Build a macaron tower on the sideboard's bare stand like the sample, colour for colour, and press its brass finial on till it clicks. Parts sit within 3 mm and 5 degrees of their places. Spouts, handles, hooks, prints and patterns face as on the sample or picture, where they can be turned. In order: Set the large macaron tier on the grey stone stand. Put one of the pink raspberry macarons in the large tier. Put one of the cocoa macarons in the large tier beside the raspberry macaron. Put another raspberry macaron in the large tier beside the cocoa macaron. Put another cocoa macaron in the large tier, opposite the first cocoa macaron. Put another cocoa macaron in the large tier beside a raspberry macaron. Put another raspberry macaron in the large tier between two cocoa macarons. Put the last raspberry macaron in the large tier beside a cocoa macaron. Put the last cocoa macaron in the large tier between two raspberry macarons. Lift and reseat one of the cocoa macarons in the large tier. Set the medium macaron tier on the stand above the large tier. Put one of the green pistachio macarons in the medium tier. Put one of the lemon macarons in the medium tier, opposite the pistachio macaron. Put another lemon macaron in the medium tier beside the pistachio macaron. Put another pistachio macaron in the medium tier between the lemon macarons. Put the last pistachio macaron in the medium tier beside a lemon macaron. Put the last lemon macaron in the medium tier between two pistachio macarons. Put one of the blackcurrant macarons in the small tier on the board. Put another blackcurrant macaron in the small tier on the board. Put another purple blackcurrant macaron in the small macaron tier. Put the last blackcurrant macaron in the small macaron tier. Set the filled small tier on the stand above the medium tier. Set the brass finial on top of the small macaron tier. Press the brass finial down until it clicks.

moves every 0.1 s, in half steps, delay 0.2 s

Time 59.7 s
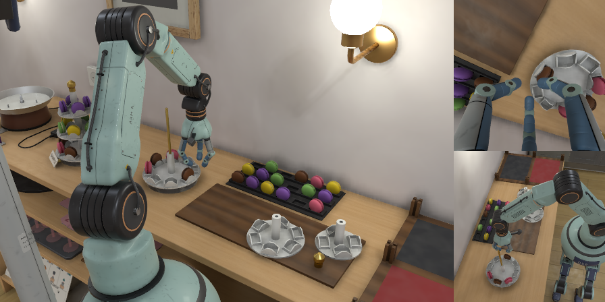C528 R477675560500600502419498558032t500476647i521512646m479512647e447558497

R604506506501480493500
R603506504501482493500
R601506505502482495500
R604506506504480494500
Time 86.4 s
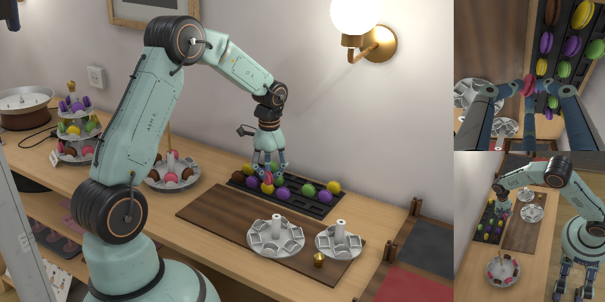C528 R525674540502600501587498549023t500481647i516510647m483510647e472562492

R409498556501520502500
R412498553503520501500
R412498553502520499500i496496498m503497498
R413498555500520500500
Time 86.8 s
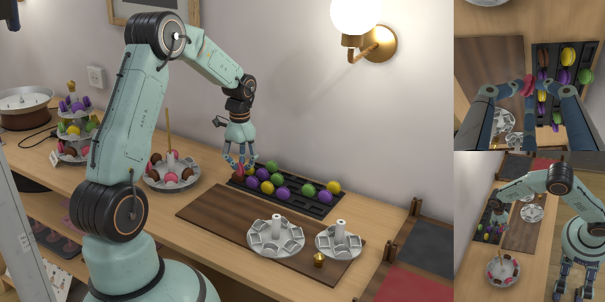C528 R505673553502600500593498535023t500481647i516510647m483510647e461561496

R411498556500522500500
R412500553500522500500
R419500550503518501500
R428500544503516501500
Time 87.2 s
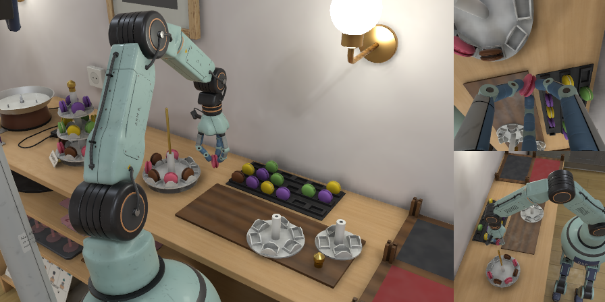C528 R486673564503600500598497520023t500481647i516509647m483510646e452561500

R450500529500512500500
R469500518500508500500
R486500508
R496500502
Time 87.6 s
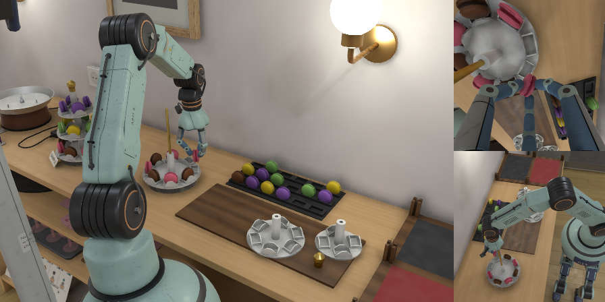C528 R472673572504600500599496509023t500481647i516509647m483510646e445563503

hold
hold
R500510500501500502500
R501522502
R503532501499500503500
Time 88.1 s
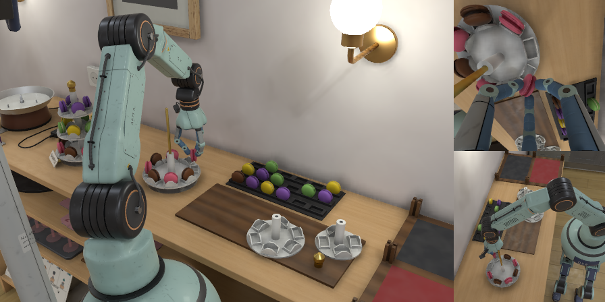C528 R471673573504600500600496508023t500481647i516509647m483510646e445564503

R502536499
R500534500
R498526501
R500514500
